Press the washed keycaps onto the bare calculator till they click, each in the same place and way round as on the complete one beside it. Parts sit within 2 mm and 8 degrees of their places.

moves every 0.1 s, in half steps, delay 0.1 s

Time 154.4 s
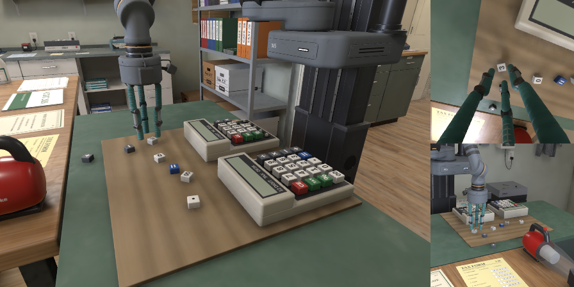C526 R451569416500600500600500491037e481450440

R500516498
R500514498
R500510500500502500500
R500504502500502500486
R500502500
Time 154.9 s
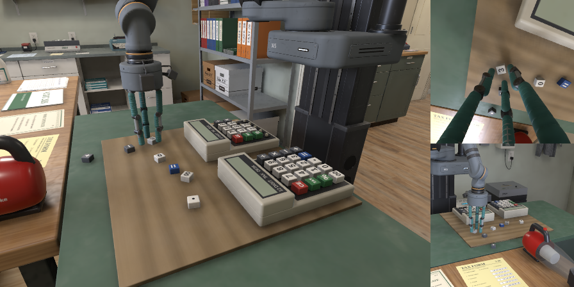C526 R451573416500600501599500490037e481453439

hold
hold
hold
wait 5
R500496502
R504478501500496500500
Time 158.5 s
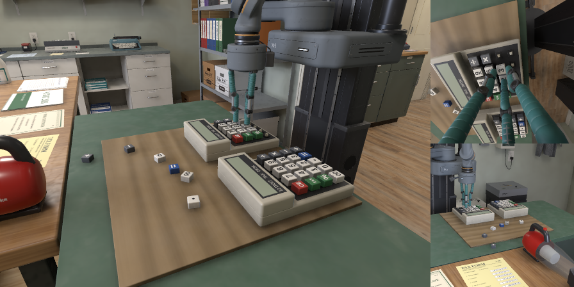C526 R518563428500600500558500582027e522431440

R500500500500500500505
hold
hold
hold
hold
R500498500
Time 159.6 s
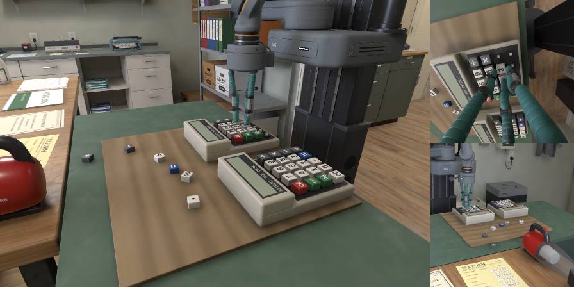C526 R518563429500600500558500582021e522432442

R499500504
R499504504
R496508503
R495508507
R495508509
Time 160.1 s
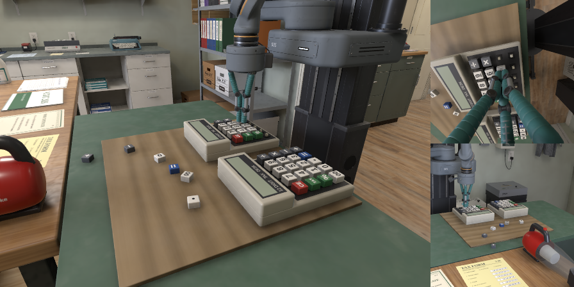C526 R517564429500600500557500582002e522432442

R497512509
R499518506
R499520504
hold
hold
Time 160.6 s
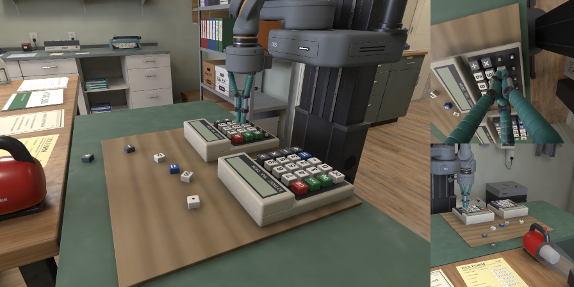C526 R517565430500600499557501582002e521433442

R499498506
R492480503502498500531
R461468488500496500500
R427468474500492500500
R398480463500490500500
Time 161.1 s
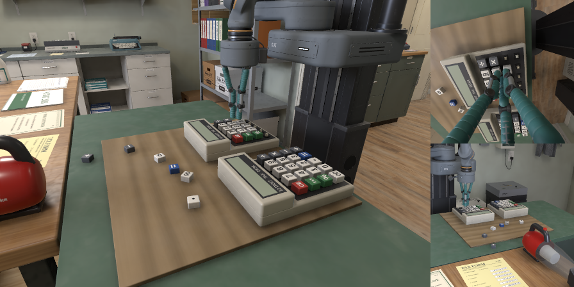C526 R511560429500600500556500583012e520430444

R381492455500488500500
R377498454500488502500
R375502456500488502500e431532485
R375506456500488502500e432538483
R375508454500488502500e431544475
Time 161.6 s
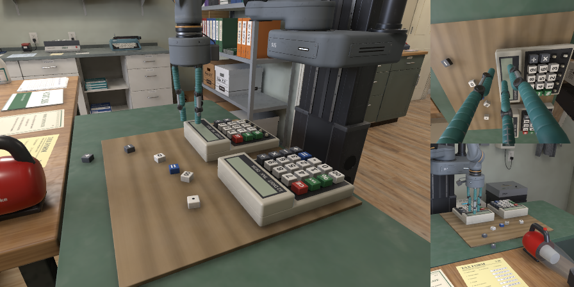C526 R479558417501600500546499589037e501434442

R375514454501488504500
R379520456499488504500
R392528460499488504500
R411536466499490504500
R444536479499492504500
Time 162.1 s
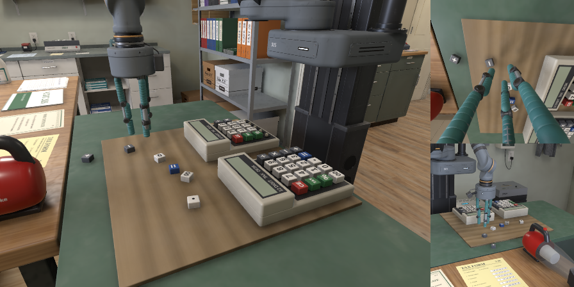C526 R447564406501600500536499593037e481448434

R474530490
R491516495
hold
R500502500500500500500
R500502500
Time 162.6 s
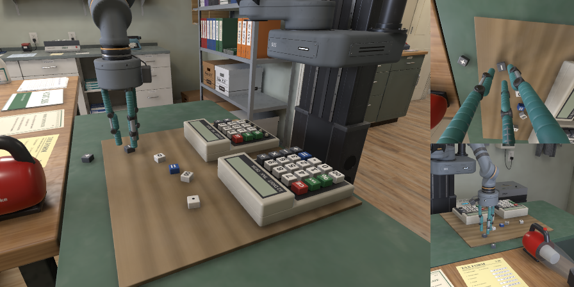C526 R442569404500600500533500594037e476456431

hold
hold
hold
R500508500
R500514500500498500500
R500516500
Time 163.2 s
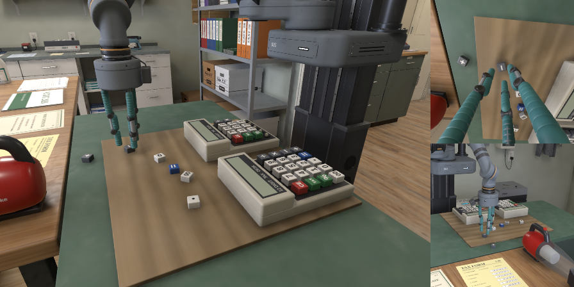C526 R442570404500600500533500594037e476456431

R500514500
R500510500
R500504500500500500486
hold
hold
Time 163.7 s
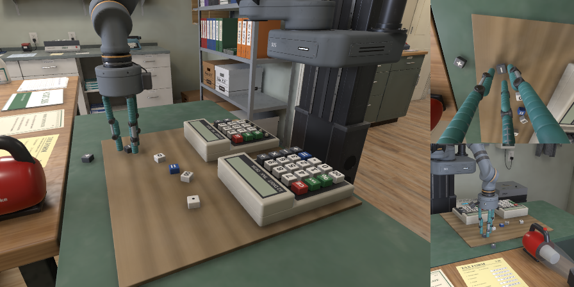C526 R442573404500600500532500595036e475458430

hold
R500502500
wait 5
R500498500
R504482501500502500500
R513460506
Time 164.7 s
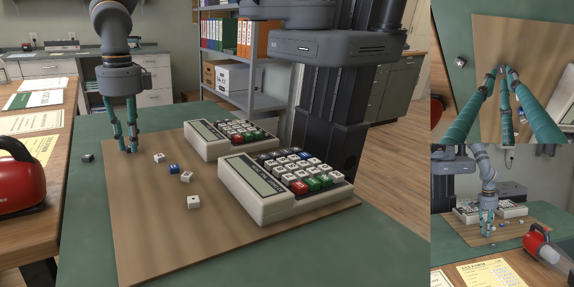C526 R442573404500600500532500595027e475458430

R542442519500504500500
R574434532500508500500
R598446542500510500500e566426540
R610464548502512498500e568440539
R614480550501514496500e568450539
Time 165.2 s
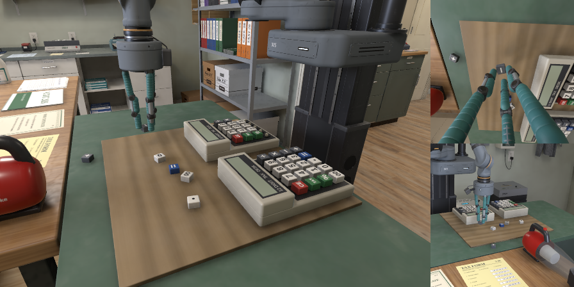C526 R456559410498600499538501593028e487442438

R616488551501514496500
R618492551502514498500
R618496551502514498500
R618500551501514496500
R614502550501514496500
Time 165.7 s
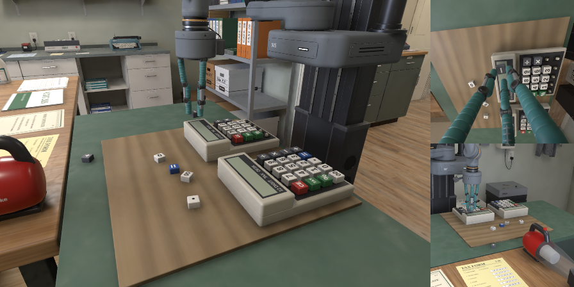C526 R488555423498600500549501587027e506429447

R603506545500512498500e559486514
R588510538500510498500e553498511
R559514526502508498500
R533516515502506498500
R513512504
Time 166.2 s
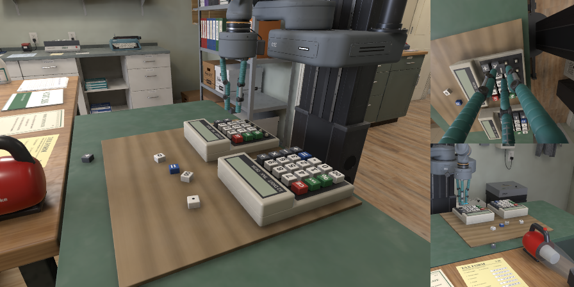C526 R513556434499600500558501581027e521426450

hold
hold
hold
hold
hold
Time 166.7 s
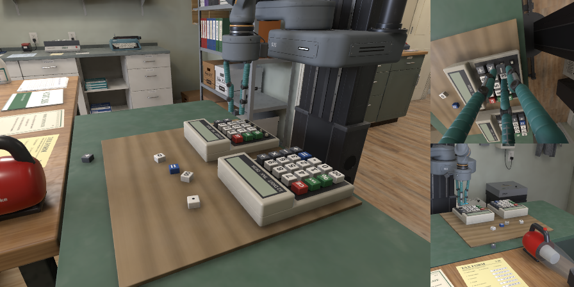C526 R514558435500600500559500581027e521427449

hold
hold
R502512502500496500500
R502524502500492500500e499520492
R500526500e499524492
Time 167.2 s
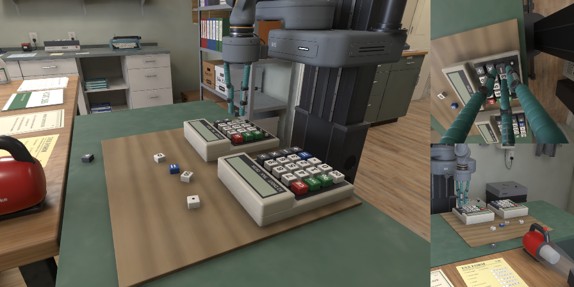C526 R515560435500600500558500582027e521428448

R500522500e496520490
R500514500e497512492
R500506498500500500510e502506500
R500500500500500500505
R500500500
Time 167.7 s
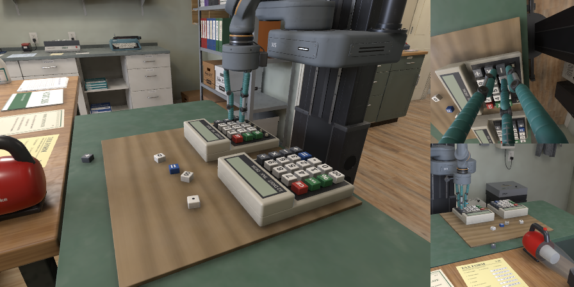C526 R515564435500600500556500583029e521432447

hold
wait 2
R500498500
hold
R498498502500500500468
hold
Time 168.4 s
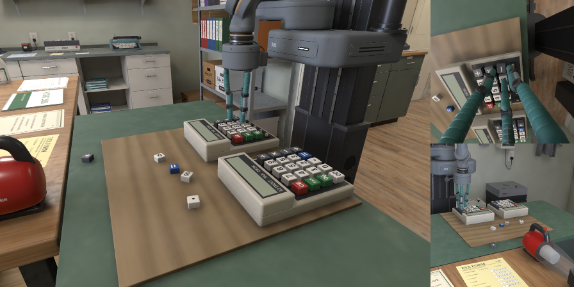C526 R515563435500600500556500583032e521432447

R499500504
R499500504
R498500502
R498504502
R498508502
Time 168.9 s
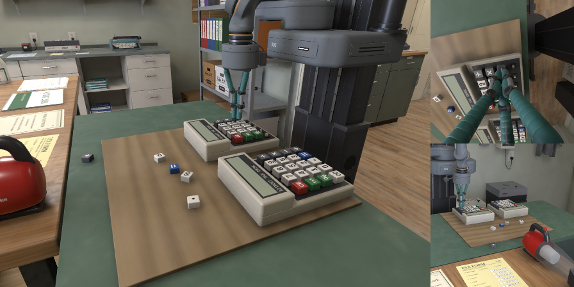C526 R514563436500600500556500583002e520432447

R495508507
R494508511e497508507
R495514509e499514504
R497520507e500518500
R499522506e499520496
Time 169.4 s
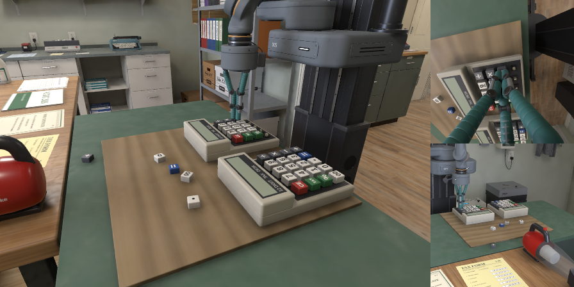C526 R514564437499600500556501583002e520433448

Re497516494
R497520507
hold
R497516507
R497502507502502500500
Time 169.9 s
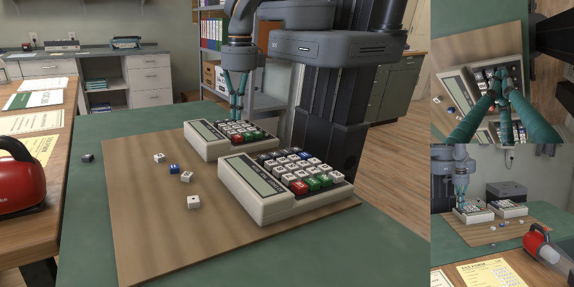C526 R514565437500600499556501583002e520433448

R494482499502506500531
R482468468500512500500
R468462430500520500500
R455472402500528498500
R446484385500534498500e472518456
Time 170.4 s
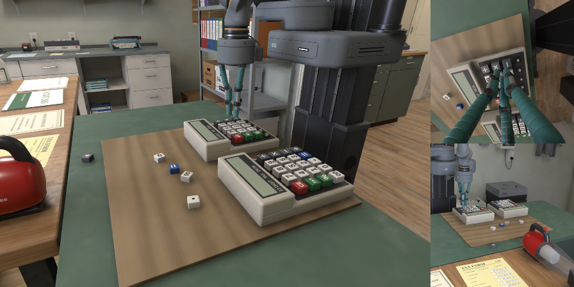C526 R510559430500600500564500577015e520430449

R443492382500536500500e471532446
R444494384500536502500
R443498382498536502500
R443504380498538500500
R444514384498538500500
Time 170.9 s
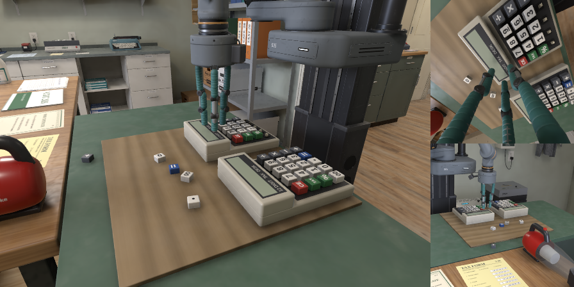C526 R494556398500600501586499551037e511438433

R446524387498536502500
R455538402498532502500
R465550425496528503500
R477546457496522503500
R489534484496514503500
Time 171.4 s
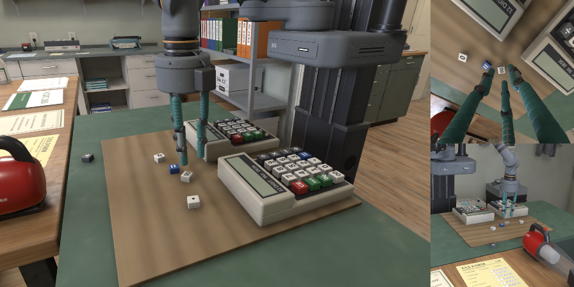C526 R481564371501600501598499521037e501454412

R497518496
R500506500498502500500
hold
hold
hold
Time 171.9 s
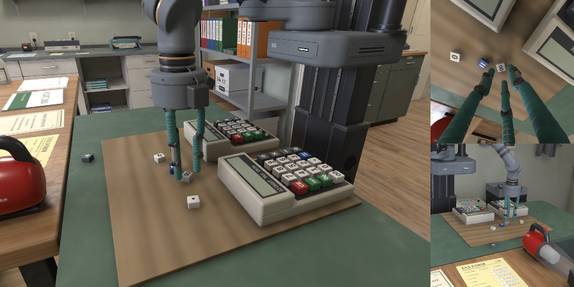C526 R480569369500600500599500514037e499458410

hold
R500508500
R500516500500498500500
R498518500
R498514500
R500508500e500510502
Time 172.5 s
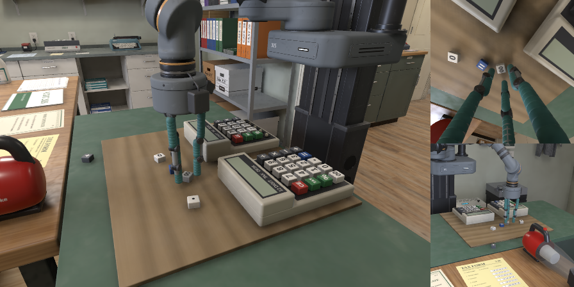C526 R480572369500600500599500515037e499460409

R500504500500500500486e500508502
R500502500e500506502
hold
hold
hold
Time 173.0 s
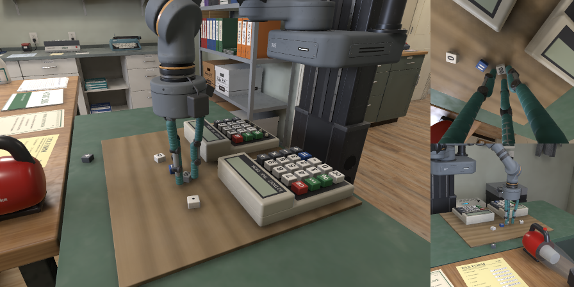C526 R480573369500600500599500515027e499462410

hold
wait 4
R500496500
R502478502500498500500
R509454507500494500500
R533430527500486500500
